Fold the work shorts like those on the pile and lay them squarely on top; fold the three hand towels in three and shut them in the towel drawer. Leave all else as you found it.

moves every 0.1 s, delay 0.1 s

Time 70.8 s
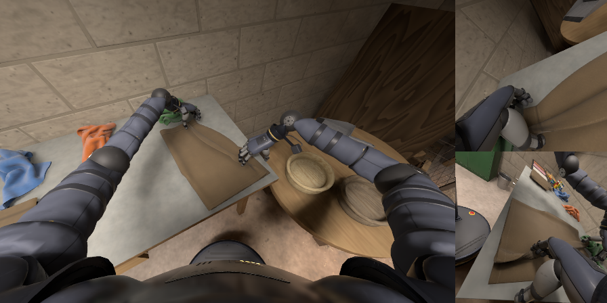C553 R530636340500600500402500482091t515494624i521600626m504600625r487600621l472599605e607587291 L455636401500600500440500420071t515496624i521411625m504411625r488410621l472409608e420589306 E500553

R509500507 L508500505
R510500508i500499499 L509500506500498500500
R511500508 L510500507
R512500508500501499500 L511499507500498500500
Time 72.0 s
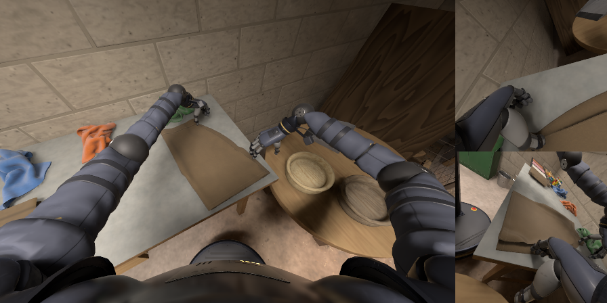C553 R542636349500600500401500483090t515494624i521599626m504599625r487600621l472599605e608585291 L467636408500600499449499414071t515496624i521411625m504411625r488410621l472409608e434583312 E500553

hold
hold
hold
R498490501500502500500t500505500i500496500m500496500r500495500l500496502 L499490496501499499500i500499500m500499500r500499500l500499500
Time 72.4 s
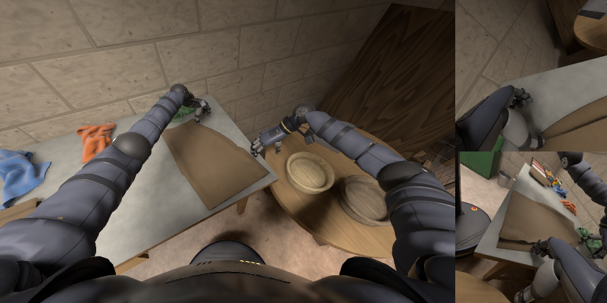C553 R543636350500600500401500483090t515494624i521599625m504599625r487600621l472599605e608585291 L468636409499600499450499413071t515496624i521411625m504411625r488410621l472409608e436582313 E500553

R495479502500505500500t500506500i500495500m500495500e504490502 L498481491501497499500e475506493
R491473504500508500500t500505500i500496500m500495500r500495500l500496502e504487503 L496476483501495499500
R488475504500511501500t500505500i500496500m500495500r500495500l500497501 L495476475500492499500
R484480505500513501500i500498500m500499500 L493480466500489498500
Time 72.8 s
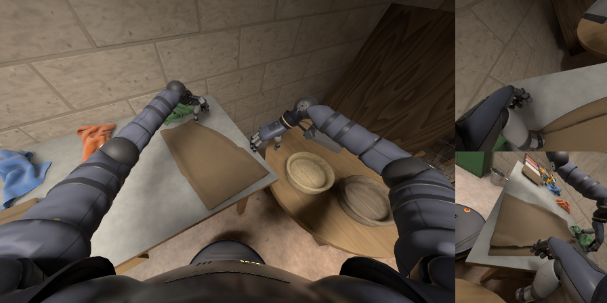C553 R539627351500600500400500494077t515501624i521593625m504593625r487593621l472593608e609581292 L467627402500600501457501410071t515496624i521410625m504410625r488409621l472408608e423586308 E500553

R482484507499515501500t500512500i500494500m500497500 L491484459500486498500
R478487507499515502500t500503500i500499500m500499500 L489488453500485498500
R477489506499515502500t500498500i500499500l500499500 L488490450500484498500
R476492506499515501500i500501500 L489492448499484498500
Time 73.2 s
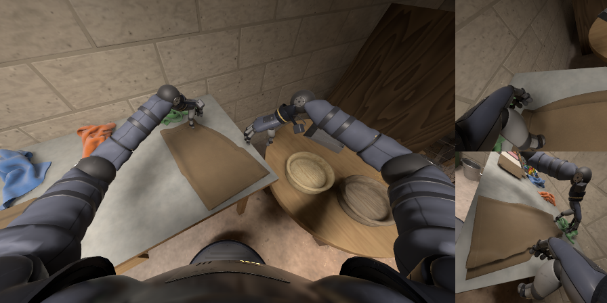C553 R532621354498600499401498514068t515508624i521590626m504591625r487591621l472592608e608580294 L463622386503600503474503403071t515496624i521410625m504410625r488409621l472408608e410592300 E500553

R475494506499515501500l500501500 L490494448499484498500
R474496506499515502500l500501500 L492496450499484498500
R474498506499516502500 L494499453499484498500e484508479
R472502506499517501500 L498502453499484498500
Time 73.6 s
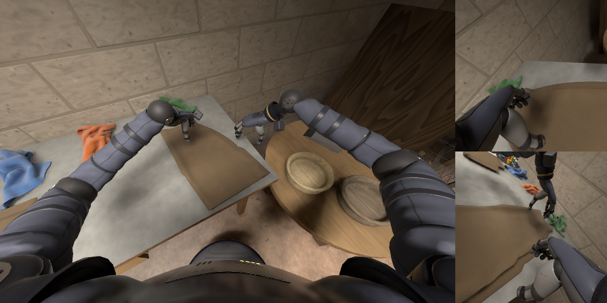C553 R521619356495600497407497536072t515504624i521590626m504591625r487591621l472592608e604581297 L459619364505600504498504400071t515496624i521410625m504410625r488409621l472408608e399598289 E500553

R470505506499518501500 L500505453498484498500
R469508506499518501500 L501509455498483498500
R470511505498518501500 L502512459499483499500
R474514505498517501500 L502514466499485499500
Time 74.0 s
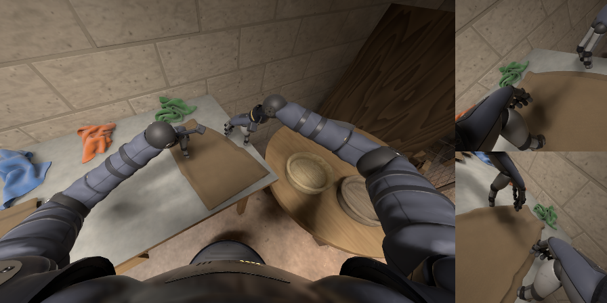C553 R508622359493600496419497559072t515504624i521590626m504591625r487591621l472592608e597583301 L459622345507600505523503403071t515496624i521410625m504410625r488409621l472408608e396603280 E500553

R480516504499515500500e483507506 L501516475498487499500
R487519503500509500500 L500520485498492499500
R493519503 L500520492
R497513501 L500513497
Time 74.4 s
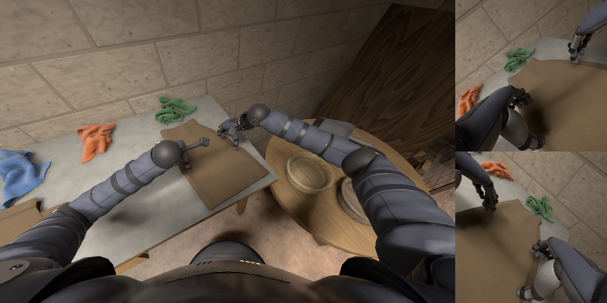C553 R500630361492600496431497572072t515504624i521590626m504591625r487591621l472592608e589587303 L459630335508600505537501407071t515496624i521410625m504410625r488409621l472408608e397609273 E500553

hold
hold
L500500500
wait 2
R501506500 L500506500e498499499
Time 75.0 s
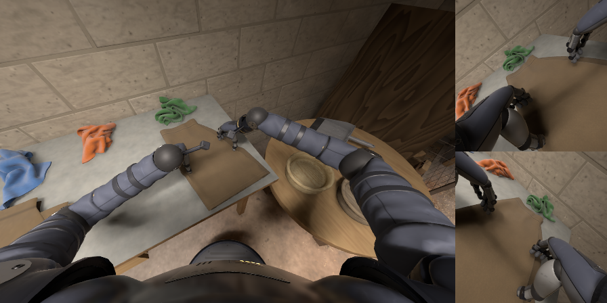C553 R500631361492600496431497572072t515504624i521590626m504591625r487591621l472592608e589588303 L459631335508600504537501407071t515496624i521410625m504410625r488409621l472408608e397609273 E500553

R502512501 L500511500e498500497
R502515502 L500513499500499501500e499502496
R501513501499500500500 L500512499
R501508500 L501508500
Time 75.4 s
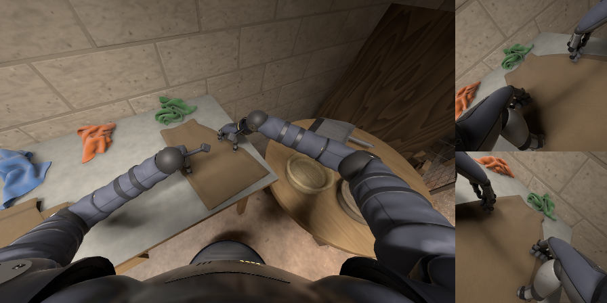C553 R500635361492600496431497572072t515504624i521590626m504591625r487591621l472592608e589589302 L459635335508600504538501407071t515496624i521410625m504410625r488409621l472408608e397610272 E500553

hold
L500500500
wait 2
R500501500 L500501500
R500502500 L500502500
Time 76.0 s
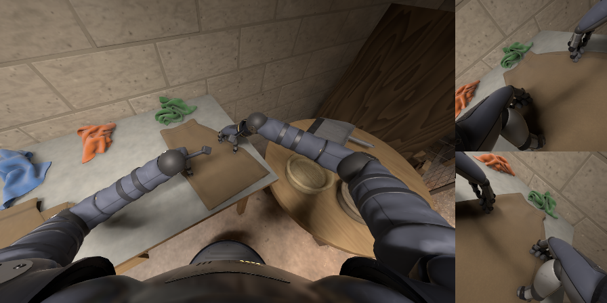C553 R501637361492600495431498572072t515504624i521590626m504591625r487591621l472592608e588590302 L459637335507600504538501407071t515496624i521410625m504410625r488409621l472408608e397610271 E500553

R500503500 L500503500
Lt500501500
R500502500m500499500 L500502500
R500503500
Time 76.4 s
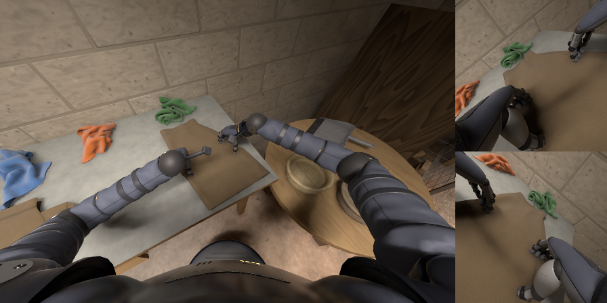C553 R501638362492600495431498572072t515504624i521590626m504591625r487591621l472592608e588590302 L459638335507600505538502408072t515497624i521410625m504410625r488409621l472408608e397610271 E500553

hold
Lt500500501
Lm499499501
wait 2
L500503500
R500503500 Lt499501499m500499500
hold
R500504500t500499500 Lr500501501
Rm500499501 L500504500t500501500
Lt500501500
hold
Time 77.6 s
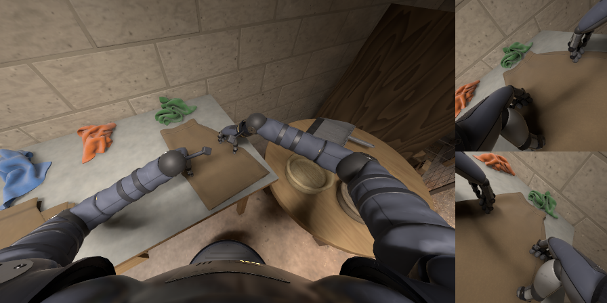C553 R500638362492600496431498572072t515503624i521590626m504590626r487591621l472592608e588590302 L459638335507600505538502408072t515497624i521410625m504410625r488409622l472408608e397610271 E500553

hold
Rt500505500i500496500m500495500r500495500l500492501 Lt500494500i500506500m500505500r500504499l500505501
Ll500505501
Ri500496500r500495500l500493501 Lt500494500i500506500m500505500r500504500l500504500
Rt500505500i500495500m500495500r500495500l500494500 Lt500494500i500506500m500505500r500505500
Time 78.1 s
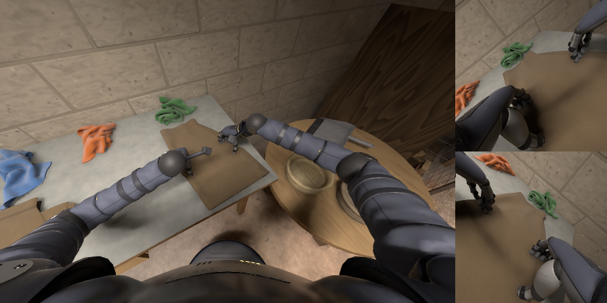C553 R500638362492600496431498572068t515504624i521587625m504588626r487586621l472585609e588590302 L459638335507600505538502408065t515494624i521415625m504412625r488412621l473416611e397610271 E500553

Rt500505500m500495500r500495500 Lt500494500i500505500m500505500r500505500
Rt500506500i500495500m500495500r500495500l500496500 Lt500494500i500505500m500505500r500505500l499497498
Rt500506500i500495500m500495500r500495500l500495500 Lt500494500i500505500m500505500r500505500l499497498
Rt500506500i500495500m500495500r500495500l500495500 L500504500i500505500m500505500r500505500l499497498
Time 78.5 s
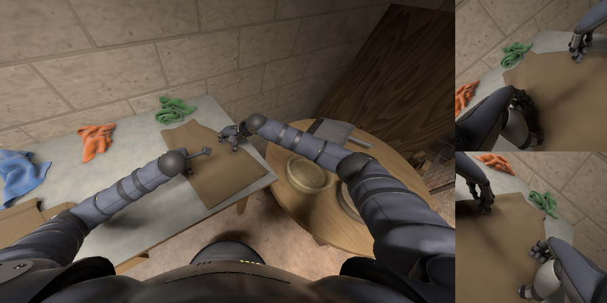C553 R500638362492600496431498572060t515507624i521581626m504584625r488579621l472577609e588590302 L459638335507600505538502407056t515490624i521422625m504417625r488418622l473418611e397610271 E500553

Rt500506500i500495500m500495500r500495500l500495500 Lt500494500i500505500m500505500r500505500l499492498
Rt500506500i500495500m500495500r500495500l500495500 Li500505500m500505500r500505500
Rt500506500i500495500m500495500r500495500l500495500 Li500505500r500505500
Rt500506500i500494500m500495500r500495500l500495500 Lt500495500i500505500m500505500r500505500
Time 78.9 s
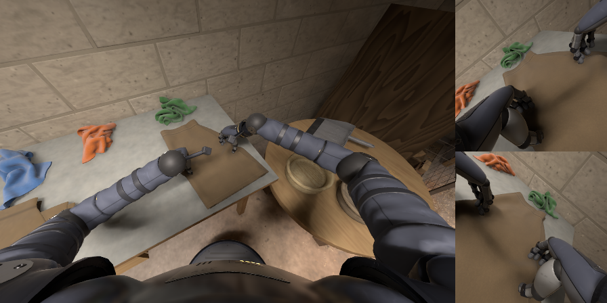C553 R500638362492600496431498572053t515510624i521575626m504581625r488574621l472571609e588590302 L459638336507600505538502407049t515488624i521427625m504421625r488422622l473411609e397610271 E500553

Rt500506500i500494500m500495500r500495500l500495500 Lt500495500i500505500r500505500
Rt500506500i500494500m500495500r500495500l500495500 Lt500494500i500505500m500504500r500505500
Rt500506500i500494500m500495500r500495500l500495500 Li500505500m500504500r500505500
Rt500506500i500494500m500495500r500495500l501495500 Li500505500m500504500r500505500
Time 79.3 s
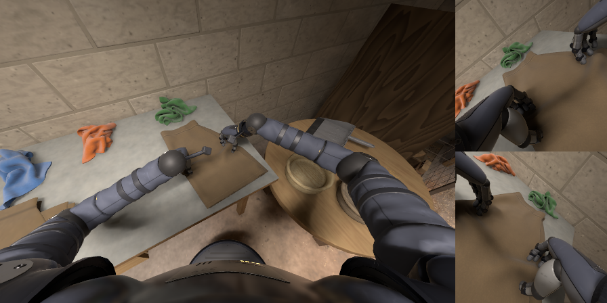C553 R500638362492600496430498572043t515514624i521568626m504576625r488567621l472564609e588590302 L459638336507600505538502407041t515485624i521433626m504425625r488427622l472410609e397610271 E500553

R501505500t500507500i500493500m500495500r500495500l501495500 Lt500495500i500506500m500504501r500506500
Rt500507500i500493500m500495500r500495500l500495500 Lt500495500i500506500m500504501r500506500
R501504500t500507500i500493499m500495500r500495500l500495500 Lt500495500i500506500m500504500r500506499
Rt500507500i500492499m500495500r500495500l500495500 L500504500t500495500i500507500m500505500r500506499
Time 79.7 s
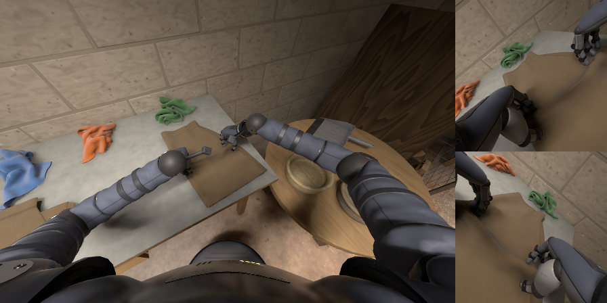C553 R500638362492600496430498572034t515517625i521562626m504572625r488561622l472559609e588590302 L459638336507600505538502407034t515483624i521438626m504429625r488432622l472410609e397610271 E500553

Rt500508500i500493499m500495500r500495500l500495500 Lt500494500i500507499m500505500r500506500
Rt500508500i500494500m500495500r500495500l500495500 Li500508499m500505500r500505500
Rt500509500i500494500m500495500r500495500l500495500 Lt500493500i500507499m500505500r500505500
Rt500509499i500493499m500495500r500495500l500496500 Li500506499m500505500r500506500
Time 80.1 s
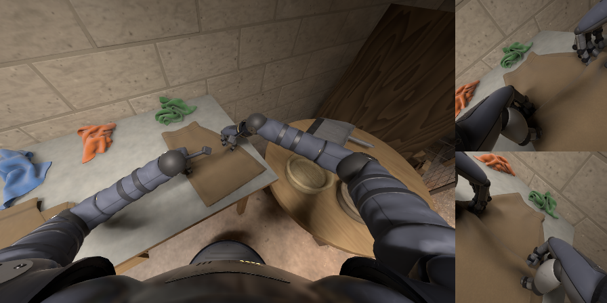C553 R500638362492600495431498572022t515524625i521555626m504565626r487554622l472551609e588590302 L459638336507600505538502407025t515481625i521446626m504435625r488439622l472410609e397610271 E500553

Rt500510499i500492498m500495500r500495500 Lt500496500i500506499m500505500r500506500
Rt500510499m500495500r500495500 L500504500t500498499i500505499m499505500r500506499
Rt499504500m500495500 Lm499505500r500506499
R501505501t499502499i499498499m500494499 Lm500506500r500506500
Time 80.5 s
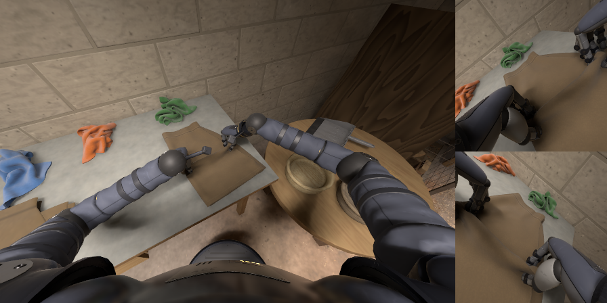C553 R500638362492600496431498572013t516528625i522551626m504561626r487549622l472549609e588590302 L459638336507600505538502407021t515481625i522451625m504439626r488445622l472410609e397610271 E500553

Rm500494499 Lt500497500m500501500r500505500
Rm500494500 L500504499t501484497i499508497m500503498r500505500
Ri500499500 Lt502471493i498514494m500507497l500501500
R502504500m500494500 Lt503463487i497517491m501510496
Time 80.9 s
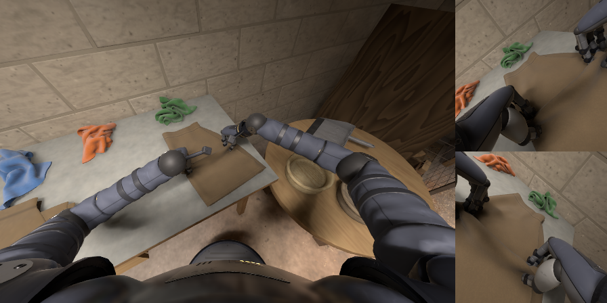C553 R500638362492600496431497572011t515527625i521551626m504555626r487548622l472549609e588590302 L460638335507600505538502407014t516477624i521455624m504441625r488451622l472410609e397610271 E500553

Rt500511498i500495498m500498498 Ll500502500
Rt502524493i499488495m500494496 Lt503468488m500504498r500502499l500502501
Rt503535487i498482492m500492496 L499504501m500504499l500503501
R501504501t503536484i497481491m500492496 Lt503468488l500502500
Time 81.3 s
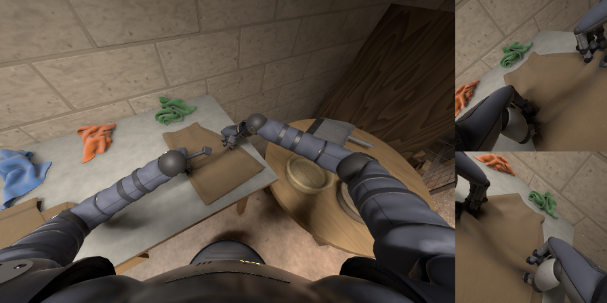C553 R500638361492600496431498572005t516532624i522551626m504553625r487548622l472549609e588590302 L460638335508600505538501407005t516472624i521454624m504449622r487451622l472413610e397611271 E500553

Ri497480491m501491496 Lt503468487m500505498l501500500
Rt504535484i498479490m501490495 Lm500505498l500499500
L499504501t503468487
R500505501t504536484i497479490
Lt503467487l501500500
hold
R501505501500500499500m501489496
Lm500505498l500499500
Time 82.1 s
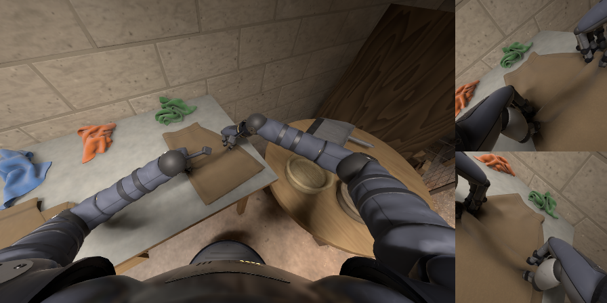C553 R500638362492600496431497572004t516532624i522551626m504553625r487548622l472549609e588590302 L460638335508600505538501407005t516471624i521454624m504449623r487451622l472412610e397611271 E500553

Ri497478490m500489495
R500503501 L499502501
R500500501t503537483 L499499501
R501496501 L499495501
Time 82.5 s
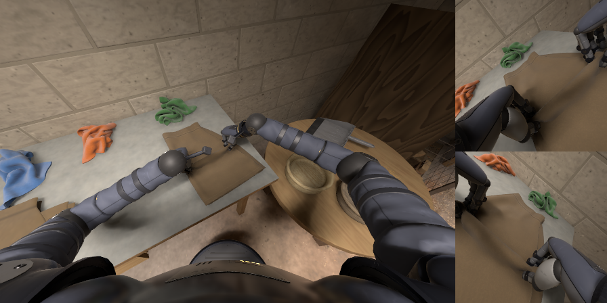C553 R500637362492600496430498572004t516532625i521550626m504552626r487548622l472549609e588590303 L460638335508600505538501407004t516471624i521453624m504450623r487452622l472412610e397610272 E500553

R501490501 L499490501m501505497
R501485501 L499485500m501505498
R500483501 L500483500
R500482500 L500482500500501500500
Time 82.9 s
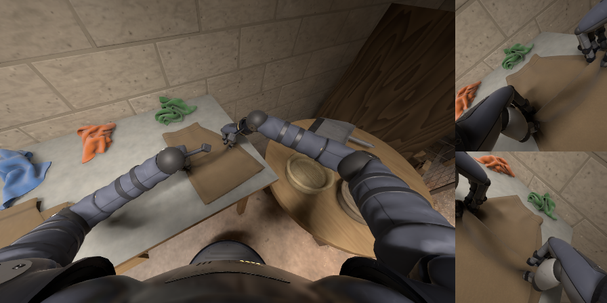C553 R501634361493600496430498572004t515532625i521550626m503552626r487548622l472549609e589589303 L459633335507600504538501408003t516470624i521452625m504450623r487452622l472412610e397610272 E500553

R500482500 L500482500t503468486
R500482500 L500483500
R500482500 L500483499499500500500
R500483500 L500483500
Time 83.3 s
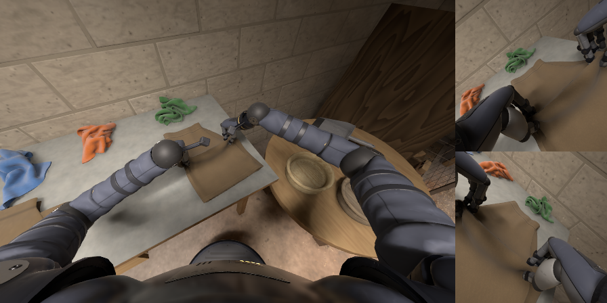C553 R500625361493600496431498572004t515532625i521550626m503552626r487548622l472549609e589585304 L459625335507600504537501407003t516470624i521452625m504451623r487452622l472412610e398608276 E500553

R500484500 L500483500
R500486500 L500486500
R500489500 L500489499
R500493500 L499493499e498495504
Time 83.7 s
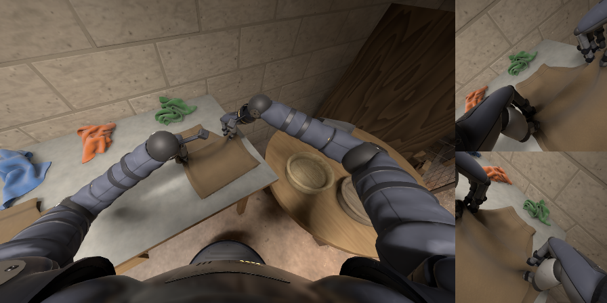C553 R500619361493600496431498572004t515532625i521550626m503552626r487548622l472549609e589583305 L459619335507600504537501407003t516470624i521452625m504451623r487452622l472412610e399606279 E500553

hold
hold
hold
hold
